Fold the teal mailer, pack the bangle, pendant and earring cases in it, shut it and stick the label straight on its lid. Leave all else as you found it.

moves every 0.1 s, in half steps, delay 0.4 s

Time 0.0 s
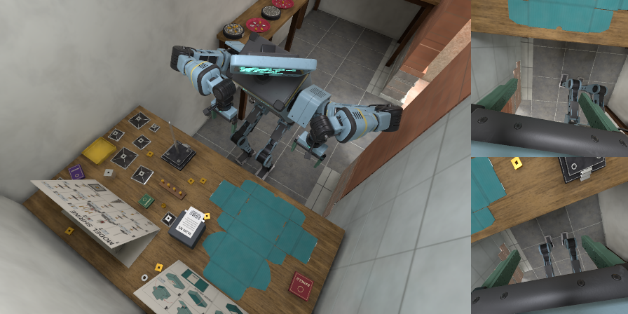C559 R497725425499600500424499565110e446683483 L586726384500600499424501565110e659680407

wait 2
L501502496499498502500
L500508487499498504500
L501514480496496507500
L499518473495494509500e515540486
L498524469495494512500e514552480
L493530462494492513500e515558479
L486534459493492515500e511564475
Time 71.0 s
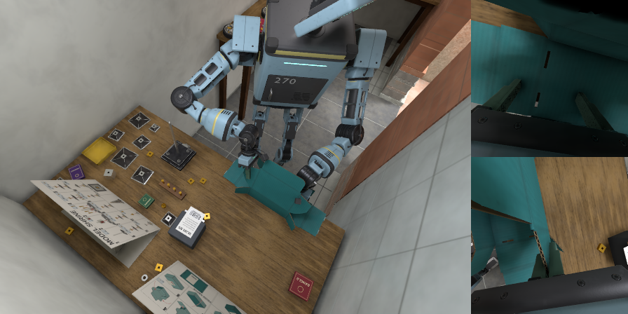C559 R528747368506585448451457424002e455694429 L578776352490598483416502555098e641720415

R484506479535500480500
R483506477546500474500
R484506479543502474500
R487508484534502482500e505488488
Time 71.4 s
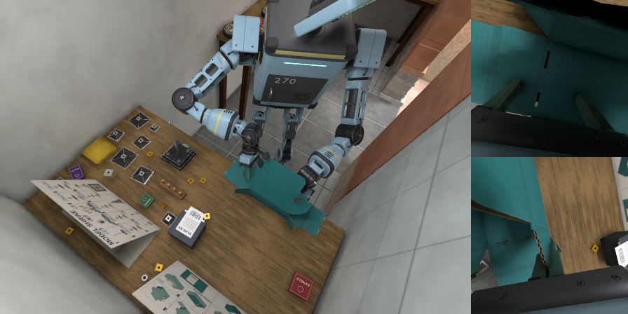C559 R528747367508587451450461423002e454694429 L578776352490598483416502555098e641719414

R492508491522500490500e503492490
hold
hold
L502532501
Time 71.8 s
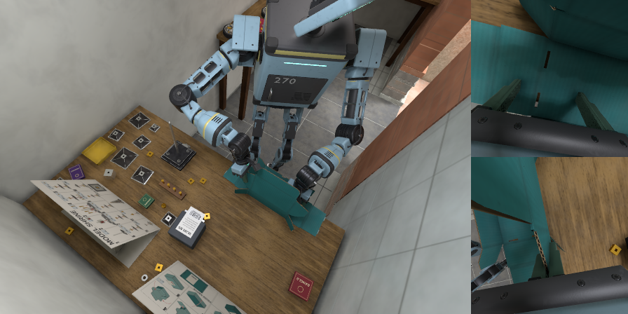C559 R525746363525594477446494416002e454689428 L578776352490598483416502555098e641719415

R495510496502500501510
R495510496502500501509
R495510493502500501519
hold
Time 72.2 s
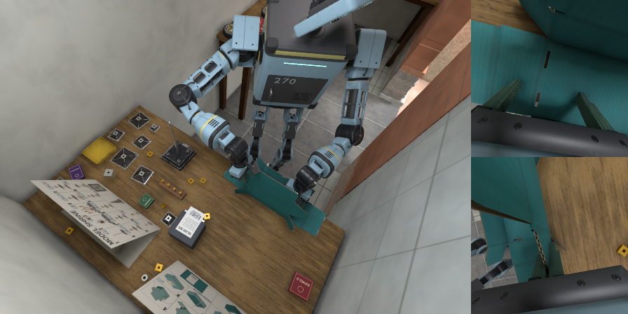C559 R525746363527594480446498416002e454689427 L578776352490598483416502555098e641720414

R498502493502500501513
hold
R497502495500500500511
hold
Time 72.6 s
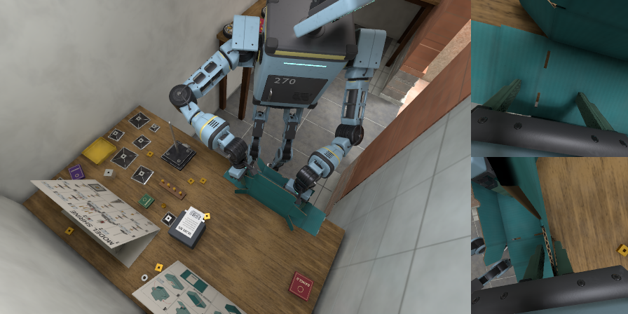C559 R525747363527594481446498416022e454689427 L578776352491598483416502555098e641720414

R497504495
R483504501
R465506510501500498490
R444518513497508492500
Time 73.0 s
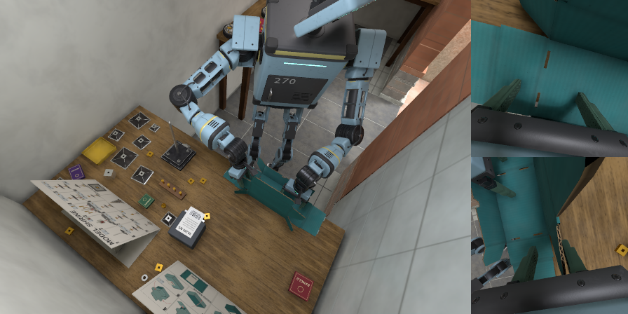C559 R524747363526594481446498416044e454689427 L578776352491598483416502555098e641720414

R430536508489518482476
R441554492481526470500
R468568473476532461481
R483574462473534461500
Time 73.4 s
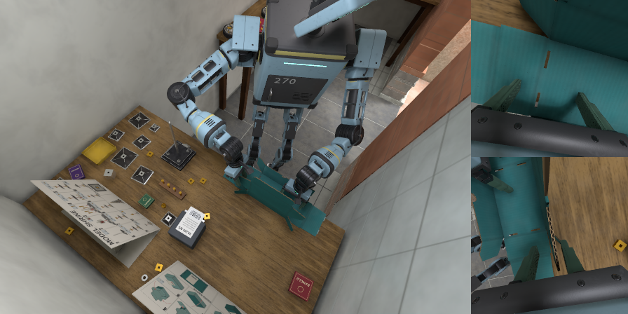C559 R517748365528594479444498417034e449688433 L578776352491598483416501555098e641720414

R491576458475532465500
R507566458484522476500
R521554463494510489500
R528534479
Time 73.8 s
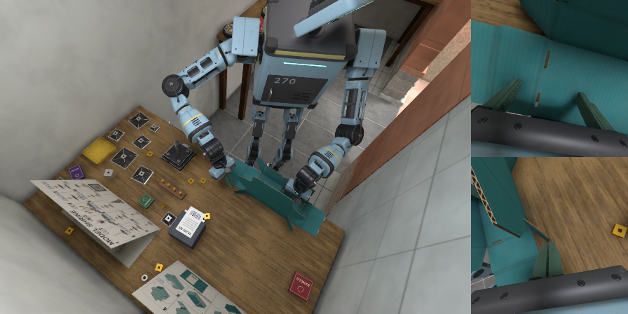C559 R508761360544578456427502432000e444694446 L578776352491598483416501555098e641720414

R527518502
R517510517496502507500
R506506524493506515500
R505506528493508520500 L500532503
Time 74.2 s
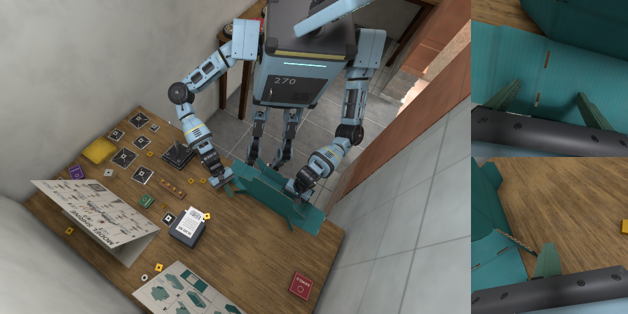C559 R511772354547569446421506439000e449703445 L578776352491598483416502555098e641720414

R503504527493508523500
R506502526496514520500
R508500525501520514500
R511498528506524511500
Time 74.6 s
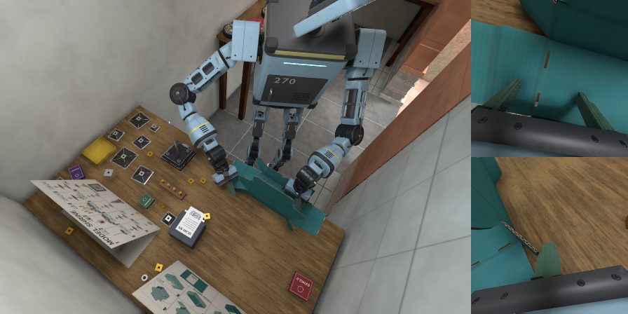C559 R512773358540571442419498442000e449705449 L578776352491598483416502555098e641720414

R515498529511528509500
R522498530510528506500e525528498
R526498528509528505500e529528494
R531500519510520498500e529526494
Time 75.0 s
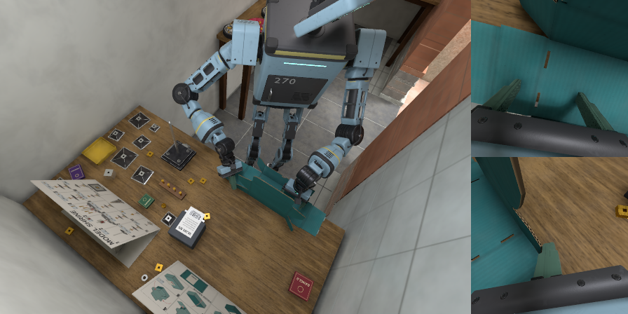C559 R513772365523574437413486452000e450711455 L578776352490598483416502555098e641720414

R536504510509512489500e524520494
R538506499515516473500
R538508490522522459500
R539506491525530453500
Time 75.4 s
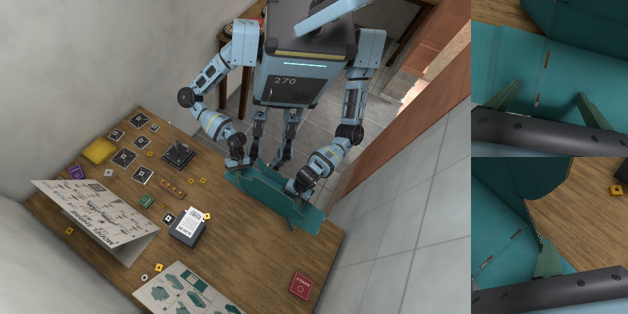C559 R518771372507579440406485469000e455717456 L578776352490598483416502555098e641720414

R544504495525540458500
R545506491526548470500
R540506487526554482500 L502532504
R534502482524556497500
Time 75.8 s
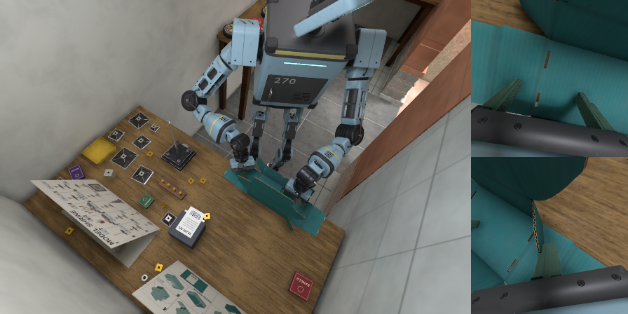C559 R527772373520584450402516487000e460721455 L578776352490598482416502554098e641720414

R532502478525556505500e586524450
R530502468519540511500
R527502457515518516500
R519502453508506512500
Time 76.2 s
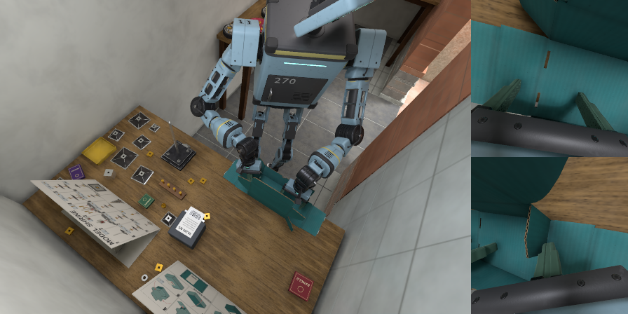C559 R536772371515590459409529529000e474729450 L578776352490598482416502554098e641720415

R509500455
R502500470
R499500486500500500500
hold
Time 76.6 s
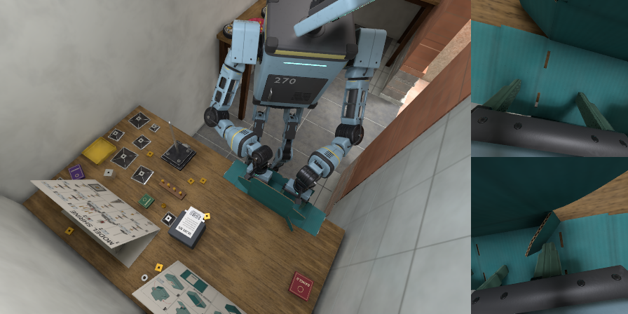C559 R541772363500595468415517549000e489730437 L578776352490598482416502554098e641719415

hold
hold
hold
R500504494
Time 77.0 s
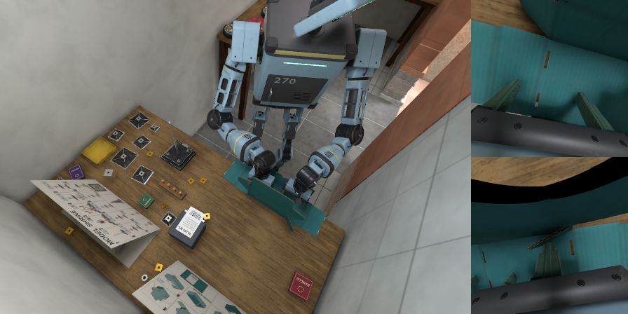C559 R542772359500595468415516549000e491729435 L578776352490598482416502554098e641719415

hold
hold
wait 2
R500504500
R497504516
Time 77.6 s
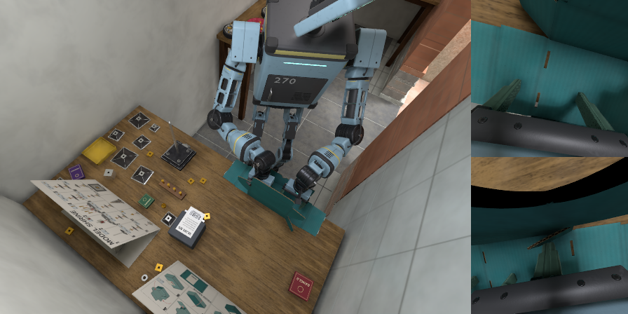C559 R542772359500595468415516549000e491729435 L578776352490598482416502554098e641719415

R490502536
R470502551
R452502559503500500500
R452500575516500493500e440498546
R464498588529502488500e448496542
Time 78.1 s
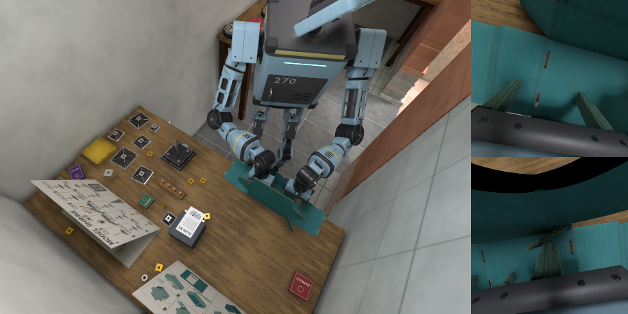C559 R541772362500595468414516549000e489730438 L578776352490598482416502554098e641719415

R484500602526502488500e459502551
R504502612521500491500
R521504613
R535502604
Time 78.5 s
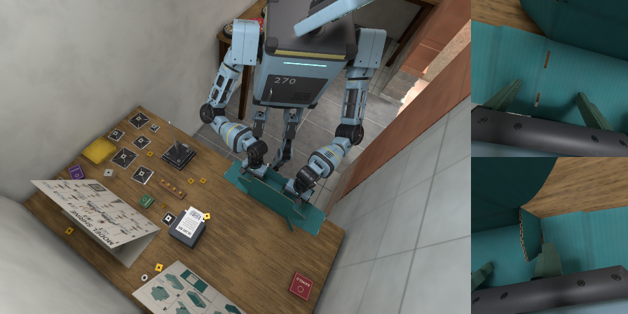C559 R532772377503597475415516551000e477730449 L578776352490598482416502554098e641719415

R546504579
R556504548
R554504502
R547506464
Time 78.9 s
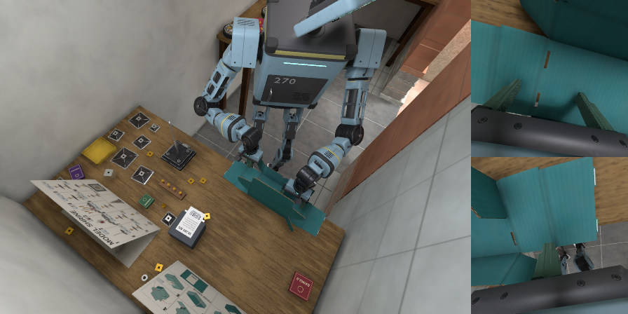C559 R534772402508599486416514552000e473733462 L578776352490598482416502554098e641720415

R529504451
R508504457
R476504466e485488484
R454502474
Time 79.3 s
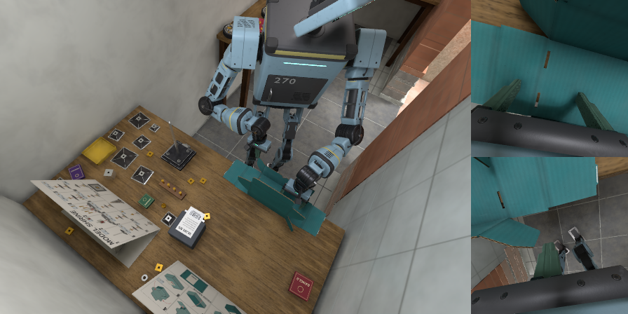C559 R545773409508599486416514553000e482737460 L578776352490598482416502554098e641720415

R448502469
R456502459
R471500448
R484502439
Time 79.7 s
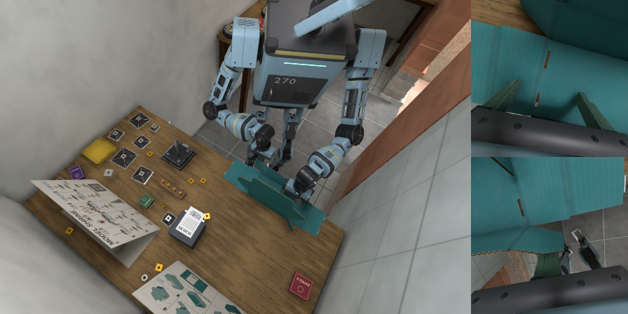C559 R544773401508599486416514553000e480735457 L578776352490598482416502554098e641719415

R502502439
R517502441
R531502448
R542502457
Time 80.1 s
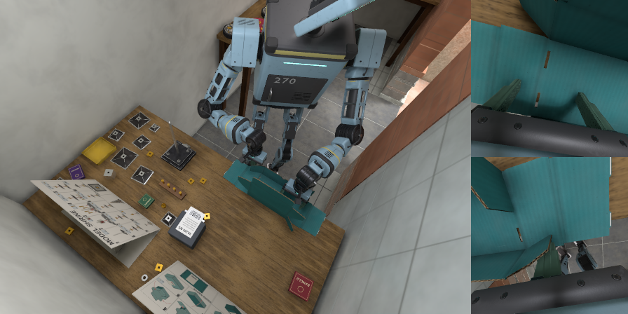C559 R536773392508599487416514552000e478732452 L578776352490598482416502554098e641719415

R554502470
R557502483
R551502496
R542502507e522502493
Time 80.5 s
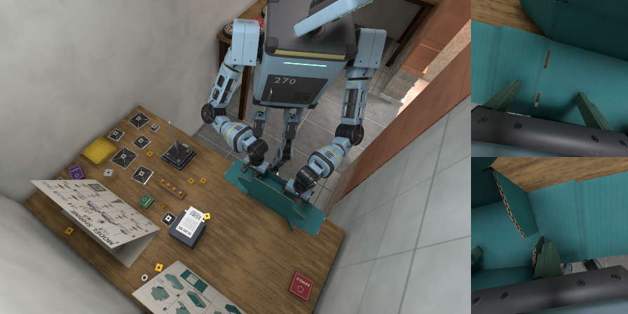C559 R541773380508599487416514552000e487732443 L578776352490598482416502554098e641719415

R523502504
R504500498
R484502494
R465502491 L502528504
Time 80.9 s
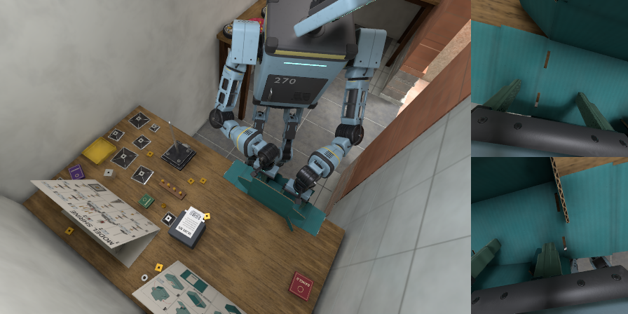C559 R552773378508599487416514552000e495732440 L578776352490598482416502554098e641719415

R443504501 L502514504504508501500
R432502515 L503492505503516500500
R434498533496500502500 L502448504504528498500
R441492547489500506500 L500404503504540498500
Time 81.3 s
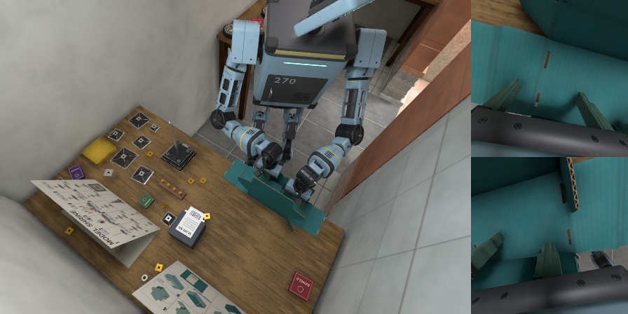C559 R552773378508599486416514552000e493732440 L578776352490598482416502554098e641719415

R441486550474500518500 L502402510504552495500
R440480549461500527500 L504424514505564494503
R450482555452498528500 L504456517507572492500
R464488564448496527500e445486579 L506482521508576491500
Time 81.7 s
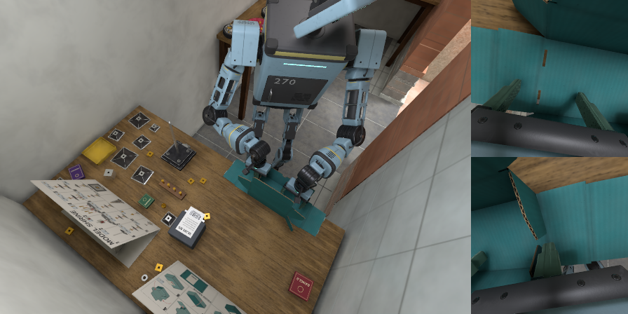C559 R538772383507598484416514552000e480732449 L578768352490599486425501567098e644716411

R477494570449492522500 L506496524508576491500
R490498570452490516500e460484574 L505498522505576491503
R497502558461492511500e474486554 L505498522505576491500
R499502538475494508500 L505500522508576491500
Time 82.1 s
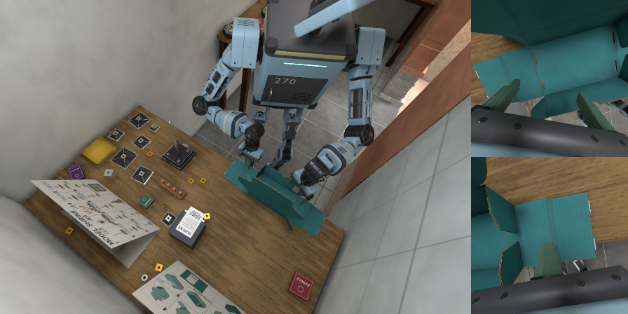C559 R526768394489588454413514547000e467729465 L580754356491599496467501594101e646708406

R497502519488496505500 L504514517507568492500
R499506507 L504540517505556494500
L502566510503532497500
L502584504
